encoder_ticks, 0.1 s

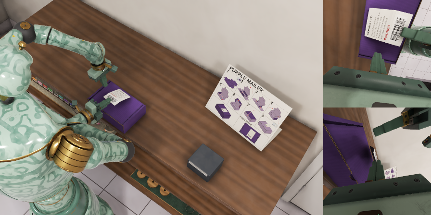R joints 41 11 -99 94 -1 -121 53, 434 -17 126, 98 -12 -16, 16 -1 99, 0. L joints 89 17 -110 78 114 -73 -14, 496 54 137, -1 -14 -99, -100 8 0, 0. Torso joints 425. Base. Camera -230 -734 1493, 47 30 -83, 56 -83 2
2512,2172,925,3123,2032,668,2649,0,3056,2238,800,2938,3349,1220,1888,0,425,0,0,2048

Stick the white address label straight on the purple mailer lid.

2499,2166,909,3081,2010,694,2670,0,3056,2239,801,2938,3349,1220,1887,0,425,0,0,2048
